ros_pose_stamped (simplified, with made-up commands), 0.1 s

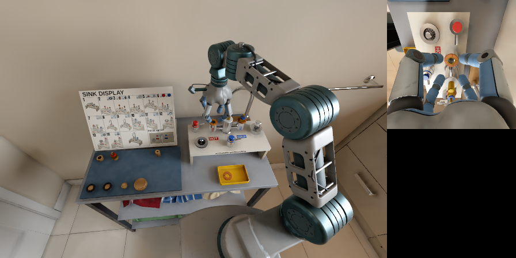R 512 22 221, 0 0 -100, 71 -71 0, 52, tips 0 -36 157, 35 0 157, 0 35 157, -35 0 158. Base. Head -5 50. Camera 17 156 726, 64 -6 -77, -9 -100 0
pose: {position: {x: 0.5119, y: 0.0225, z: 0.2207}, orientation: {x: -0.924, y: -0.383, z: 0.001, w: 0.001}}
gripper: {position: 0.0524}
thumb: {thumb_x: 0.0000, thumb_y: -0.0360, thumb_z: 0.1572}
index: {index_x: 0.0353, index_y: 0.0000, index_z: 0.1573}
middle: {middle_x: 0.0000, middle_y: 0.0354, middle_z: 0.1573}
ring: {ring_x: -0.0351, ring_y: 0.0000, ring_z: 0.1576}
base: {forward: 0.0000, left: 0.0000, turn_left: 0.000}
head: {pan: -0.088, tilt: 0.873}

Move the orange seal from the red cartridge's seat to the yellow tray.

pose: {position: {x: 0.5119, y: 0.0225, z: 0.2100}, orientation: {x: -0.924, y: -0.383, z: 0.001, w: 0.001}}
thumb: {thumb_x: 0.0000, thumb_y: -0.0360, thumb_z: 0.1579}
index: {index_x: 0.0355, index_y: 0.0000, index_z: 0.1574}
middle: {middle_x: 0.0000, middle_y: 0.0353, middle_z: 0.1573}
ring: {ring_x: -0.0352, ring_y: 0.0000, ring_z: 0.1576}
base: {forward: 0.0001, left: 0.0000, turn_left: 0.000}
